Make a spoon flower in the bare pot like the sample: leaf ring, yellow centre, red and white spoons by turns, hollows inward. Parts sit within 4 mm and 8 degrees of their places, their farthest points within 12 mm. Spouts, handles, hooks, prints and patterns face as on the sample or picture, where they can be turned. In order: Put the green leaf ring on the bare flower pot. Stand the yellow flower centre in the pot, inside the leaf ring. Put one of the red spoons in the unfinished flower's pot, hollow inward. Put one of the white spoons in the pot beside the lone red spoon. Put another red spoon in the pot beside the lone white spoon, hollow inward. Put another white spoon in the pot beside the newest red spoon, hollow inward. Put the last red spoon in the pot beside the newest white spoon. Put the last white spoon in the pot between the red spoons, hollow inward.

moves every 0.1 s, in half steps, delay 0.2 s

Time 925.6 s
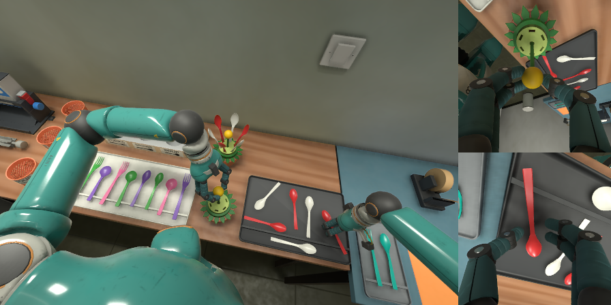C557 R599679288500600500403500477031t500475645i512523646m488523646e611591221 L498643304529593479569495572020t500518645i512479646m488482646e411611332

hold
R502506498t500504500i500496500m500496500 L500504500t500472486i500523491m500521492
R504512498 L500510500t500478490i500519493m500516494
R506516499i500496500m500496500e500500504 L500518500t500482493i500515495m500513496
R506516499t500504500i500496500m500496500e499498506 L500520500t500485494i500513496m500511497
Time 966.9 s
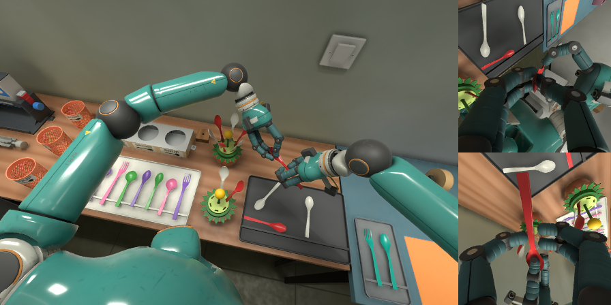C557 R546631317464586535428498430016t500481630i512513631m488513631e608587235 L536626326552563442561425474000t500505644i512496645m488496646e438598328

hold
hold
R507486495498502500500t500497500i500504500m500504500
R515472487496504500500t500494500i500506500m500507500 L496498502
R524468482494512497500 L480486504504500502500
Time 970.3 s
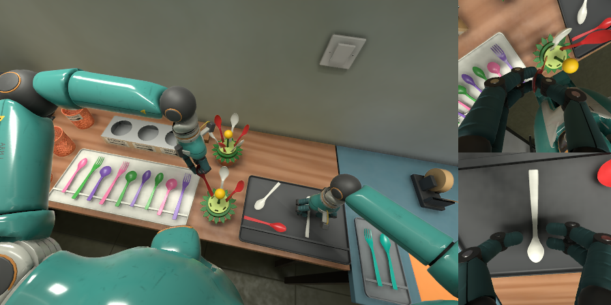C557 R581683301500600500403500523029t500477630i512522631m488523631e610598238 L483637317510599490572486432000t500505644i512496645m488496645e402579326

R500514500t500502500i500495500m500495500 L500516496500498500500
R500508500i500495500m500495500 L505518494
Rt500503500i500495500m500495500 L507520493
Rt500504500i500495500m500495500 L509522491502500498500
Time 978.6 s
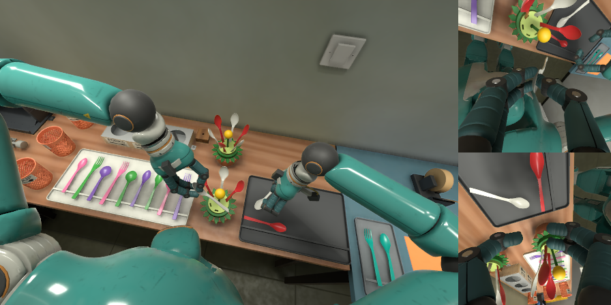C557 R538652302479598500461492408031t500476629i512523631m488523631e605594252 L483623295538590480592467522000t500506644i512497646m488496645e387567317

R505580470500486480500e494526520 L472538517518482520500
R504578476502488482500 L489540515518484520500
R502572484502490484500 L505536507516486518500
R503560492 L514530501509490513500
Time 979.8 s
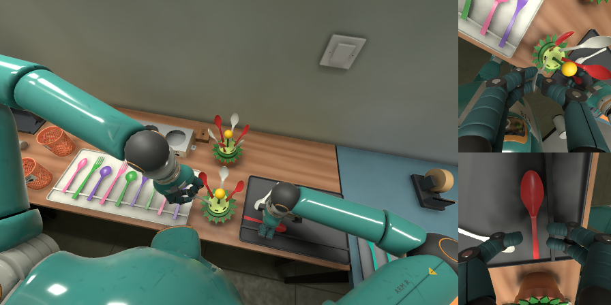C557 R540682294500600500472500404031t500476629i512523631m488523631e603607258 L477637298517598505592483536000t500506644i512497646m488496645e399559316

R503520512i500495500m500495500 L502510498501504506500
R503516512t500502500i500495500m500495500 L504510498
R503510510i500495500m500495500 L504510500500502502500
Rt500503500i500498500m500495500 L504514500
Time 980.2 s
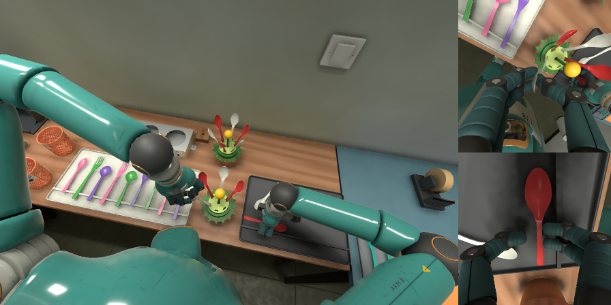C557 R541686296499600499472499404020t500481629i512518631m488518631e603610259 L477639297514599505593485534000t500506644i512497646m488496645e401559317

R502502502t500503500i500501500m500499500 L506518503
Rt500504500i500501500m500501500 L510520503
Rt500504500 L512522503
Rt500504500 L510520503
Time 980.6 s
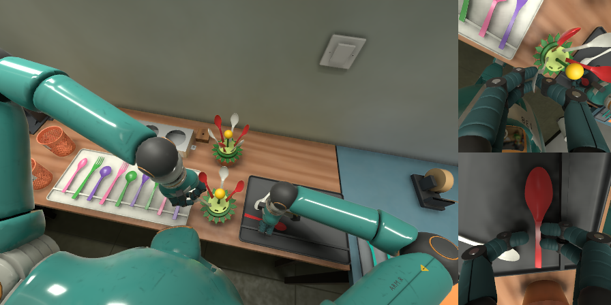C557 R541687297499600499472499404014t500484629i512515630m488514631e603610260 L479642298513599505593486533000t500506644i512497646m488496645e404560318

Rt500504500 L506514503
Rt500504500 L504506502
Lt500473482i500525485m500523486e507492495
Rt500503500
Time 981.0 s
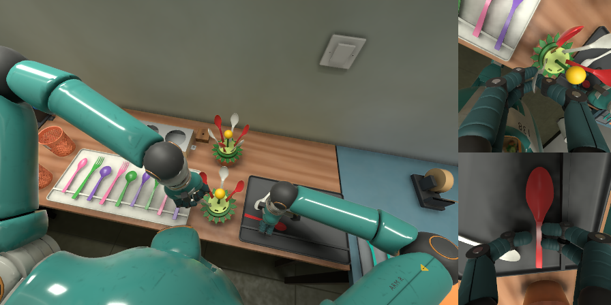C557 R541687297500600500472499404010t500489629i512516630m488516630e603610260 L480646298513599505593486533000t500506644i512497646m488496645e407562320

Rt500503500
hold
Rt500503500
Rt500499499i500499500m500499500
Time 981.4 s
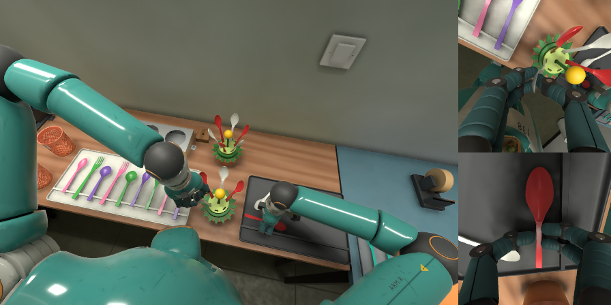C557 R541687297500600499472499404007t500492629i512516630m488516630e603611260 L481646298513599505593486533000t500506644i512497646m488496645e407561319

Rt500500498i500498499m500497499
hold
Rt500501499i500497499
hold
Rm500498500
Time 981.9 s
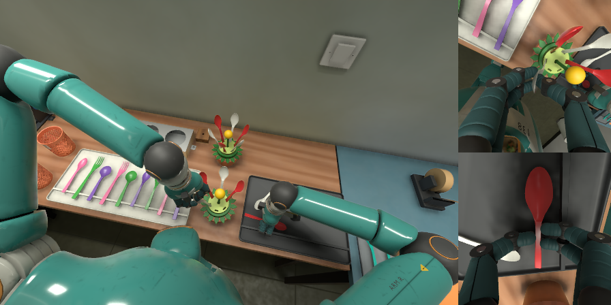C557 R541687297500600500472499404004t500493628i512515630m488514630e603611260 L481646298513599505593486533000t500506644i512497646m488496645e407561319

R502502504t500502499m500498499
R501504508i500498500m500497499
R501504506t500503499
R502506504
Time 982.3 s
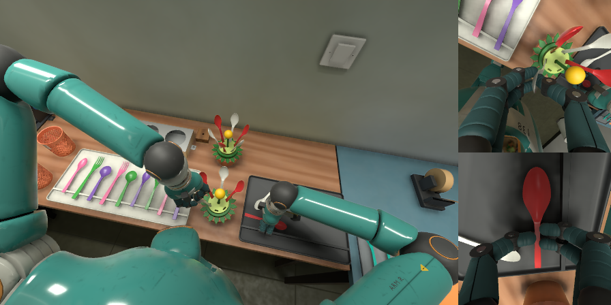C557 R541687297500600499472499404003t500493628i512514629m488513630e603611260 L481646298513599505593486533000t500506644i512497646m488496645e407561319

Rt500503498
R500504500
Rt500503498
hold
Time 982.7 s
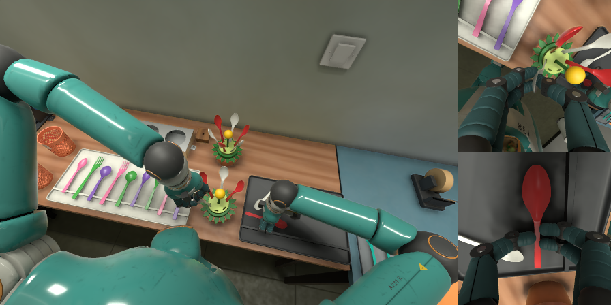C557 R542687298500600500472499404003t500493628i512514629m488513630e603611260 L481646298513599505593486533000t500506644i512497646m488496645e407561319

Lt500476486i500521488m500520489
R500492498 Lt500490495i500509496m500509496
R500476498 Lt500501500i500499500m500499500
R500460502496508498500 L500500500t500502500i500498500m500498500
R500452502490518499500t500504498i500498499 L500500500t500503500i500497500m500497500
R500458502484528500500 L500494500t500503500i500497500m500497500
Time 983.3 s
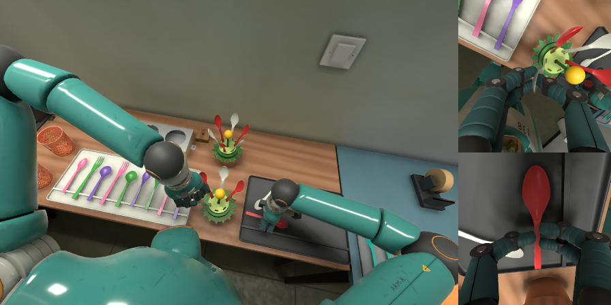C557 R542684298500600499471499404003t500493628i512514630m488513630e603610260 L481645298513599505593486533000t500508644i512495646m488494646e407561319

R502468502482532498500 L498482498t500512500i500486500m500488500
R502476502480534498500t500504497i500497499 L498462496502498500500t500518501i500480500m500482501
R500478502480534500500m500496498 L501446494504496498500t500515501
R500478502482532500500 L511444491508492497500
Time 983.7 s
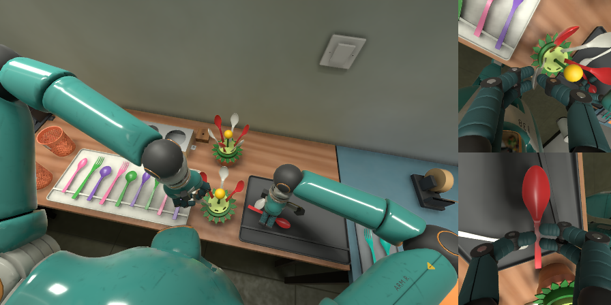C557 R542675298499599488452489413003t500494629i512514630m488513630e602606262 L480643298513599505593486533009t500515644i512488646m488488646e406560318

R502476502482532498500e493486511 L523454488511490495500i500496500
R502478502480534498500 L536466485511490493500m500498500
R502478502480534500500 L544474486511488493500
R502478502480534500500 L550476485511488493500
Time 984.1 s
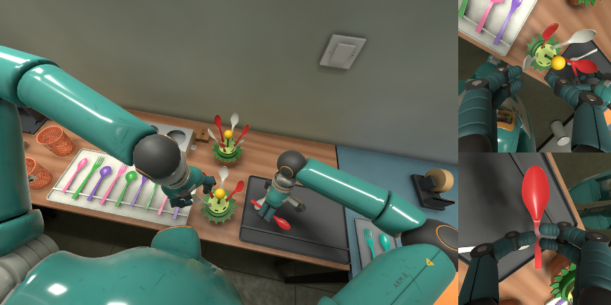C557 R542670298494597475432478431003t500493629i512514630m488513630e600604264 L484632296516598512591481538035t500527645i512474646m488475647e406553314

R502478500482534498500 L552478483513488493500
R502478500482532498500 L550480483513490493500e559470470
R502478500482532500500 L550480483511490493500e553470467
R502478500480534500500 L550482483511488493500
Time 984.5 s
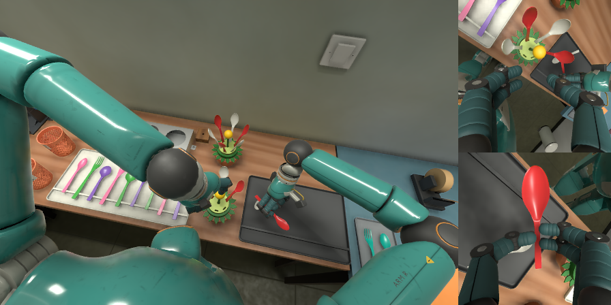C557 R542666298487593464418470452003t500493629i512514630m488513630e600602265 L493627293519596521586474543035t500527645i512474646m488474647e417547309

R502480502480534500500 L550488483511488493500
R502478502482534498500 L552490483513490493500
R502478500482534498500 L554494483513490493500
R502478500482532500500 L552498483511488493500
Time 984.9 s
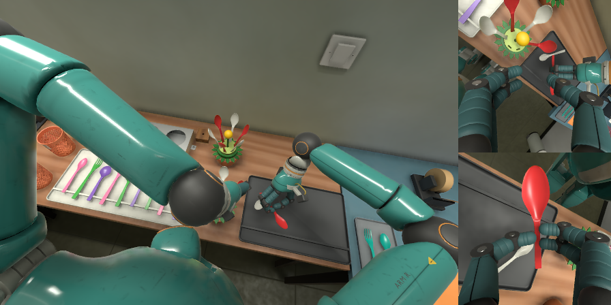C557 R542660298475586455408464482003t500493629i512514630m488513630e600602265 L506623289521592533580465548035t500527645i512474646m488474647e430541302

R502478500480534500500 L552500483511488493500
R502478500480534500500 L554504485511490493500e561506472
R502478500482532500500e505488488 L554506483513490493500e565516476
R502478500482532498500 L554506483513488493500e565516470
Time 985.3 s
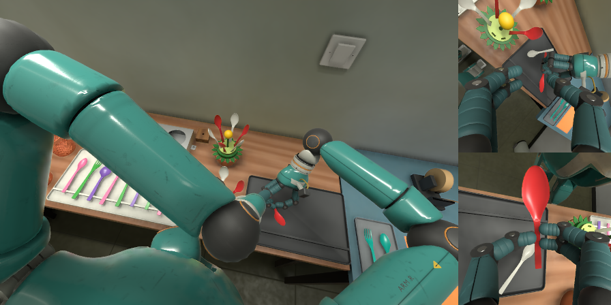C557 R542655298463579451407464512003t500493629i512514630m488513630e601601263 L518622286522588543574456551035t500527645i512474646m488474647e443539294

R502478500480534498500 L554506483513488493500e562524478
R502480498480534500500 L552510485511490493500e560528478
R502478500482534500500 L547514490511490493500e551520471
R502482500484528500500 L532514499511492493500e537514475
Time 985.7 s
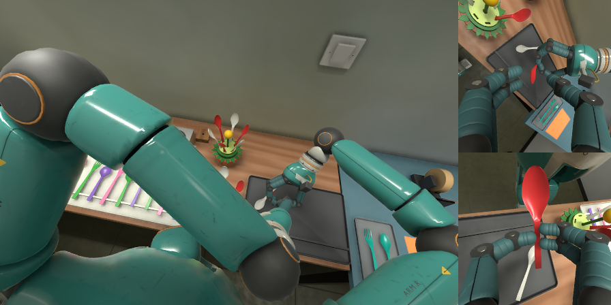C557 R542650298451572451414469540003t500493629i512514630m488513630e602599261 L529624282522582552567448553035t500527645i512474646m488474647e457543288

R502488498488520499500 L517516508509494495500e525518494
R500492500494512499500 L507512509504496496500
hold
hold
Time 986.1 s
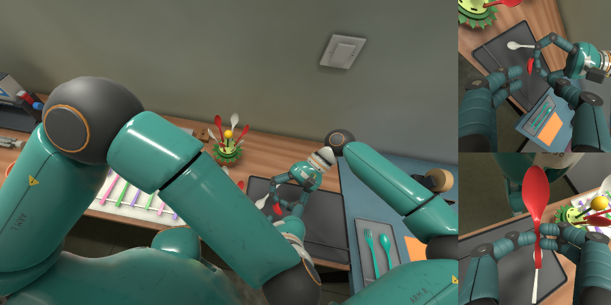C557 R542646298442568454423474558003t500493629i512514630m488513630e604597257 L536627282522577559562442553035t500527645i512474646m488474647e466548284

hold
hold
B493502500
B481506500
B472510500
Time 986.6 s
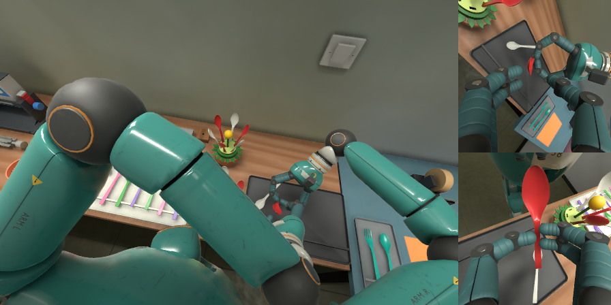C557 R542646298442567455424474559003t500493629i512514630m488513630e604597256 L536627283522577559561442553035t500527645i512474646m488474647e467548284

Rt500505496m500497499 B472510500
R496498496 B483506500
hold
hold
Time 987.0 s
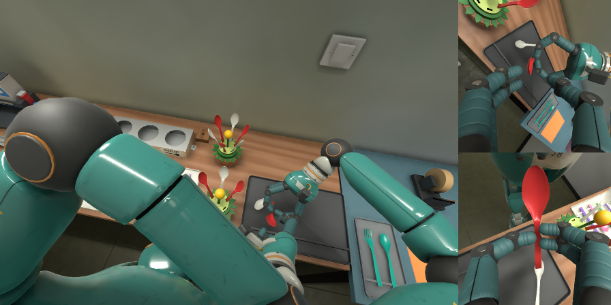C557 R536645288442567455424473559003t500494629i512514630m488513630e598597247 L530627273522577560561441553035t500527645i512474646m488474647e461548275

hold
hold
Rt500503498m500495497
hold
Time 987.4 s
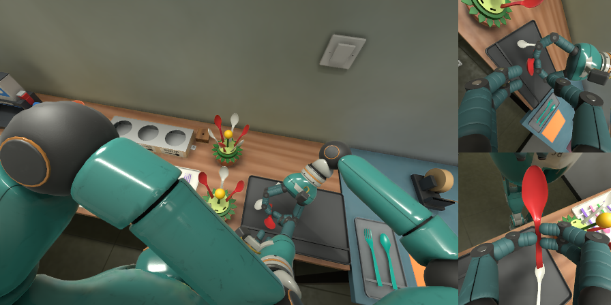C557 R536646289441567454424474559002t500495627i512514630m488514631e598597247 L530628274522578559561442554035t500527645i512474646m488474647e460548275

hold
hold
hold
Rt500502500m500494497 L498502498498496496500
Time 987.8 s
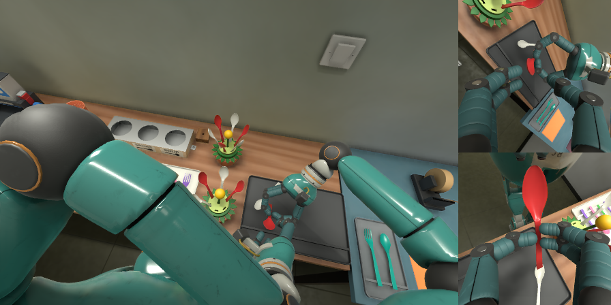C557 R536646288442567454424473559002t500495627i512514631m488514631e598597246 L530627273522577559561442553035t500527645i512474646m488474647e460548274

L498506500497490492500
L498508502497484488500
L498510502496480483500
L496510500496478482500
